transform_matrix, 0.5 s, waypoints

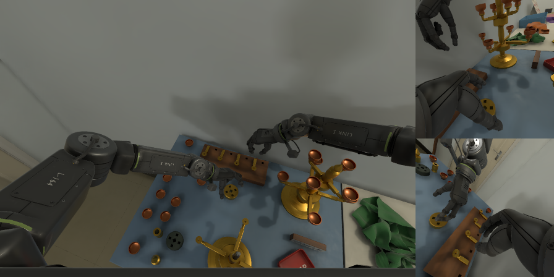R 503 -181 183, 0 0 -100, 34 94 0, 18, tips 13 24 104, 20 54 105, 5 54 105, -9 34 56, -18 33 50. L 391 -88 91, -38 -25 -89, -57 82 1, 76, tips 13 5 104, 20 -84 105, 5 -84 105, -8 -34 55, -18 -33 50. Base. Head 0 54. Camera 127 -1 791, 58 0 -81, 0 -100 0
right matrix: -0.939 0.344 -0.001 0.503 0.344 0.939 -0.002 -0.181 0.001 -0.002 -1.000 0.183; gripper: 0.018; thumb: 0.013 0.024 0.104; index: 0.020 0.054 0.105; middle: 0.005 0.054 0.105; ring: -0.009 0.034 0.056; little: -0.018 0.033 0.050
left matrix: -0.729 -0.566 -0.384 0.391 -0.506 0.824 -0.255 -0.088 0.461 0.008 -0.888 0.091; gripper: 0.076; thumb: 0.013 0.005 0.104; index: 0.020 -0.084 0.105; middle: 0.005 -0.084 0.105; ring: -0.008 -0.034 0.055; little: -0.018 -0.033 0.050
base: 0.000 0.000 0.000
head: 0.001 0.950

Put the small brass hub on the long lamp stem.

right matrix: -0.939 0.344 -0.001 0.503 0.344 0.939 -0.002 -0.181 0.001 -0.003 -1.000 0.182; thumb: 0.013 0.024 0.105; index: 0.020 0.055 0.105; middle: 0.005 0.055 0.105; little: -0.018 0.033 0.049
left matrix: -0.681 -0.662 -0.313 0.416 -0.600 0.749 -0.280 -0.090 0.421 -0.003 -0.907 0.048; index: 0.020 -0.083 0.105; ring: -0.008 -0.034 0.054; little: -0.018 -0.032 0.050
head: 0.003 0.949
